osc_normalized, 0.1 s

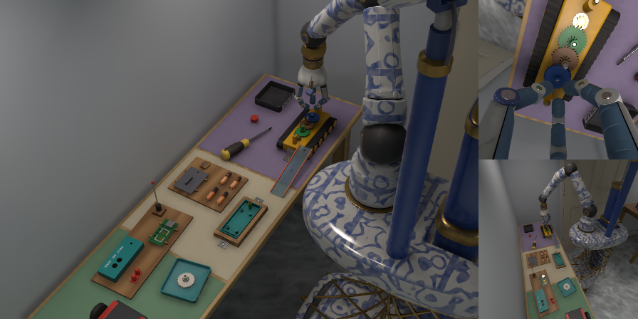R 388 -266 875, -1 0 -100, 99 -12 -1, 17, tips 0 -16 147, 14 8 146, -14 8 146. Base. Camera -288 1042 2102, 42 -57 -70, -84 -55 -6

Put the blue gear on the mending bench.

[0.000, -0.003, -0.056, 0.000, 0.000, 0.000, 0.76, 0.000, 0.000, 0.000, 0.000, 0.000, 0.000, 0.000, 0.000, 0.000, 0.000, 0.000, 0.000]
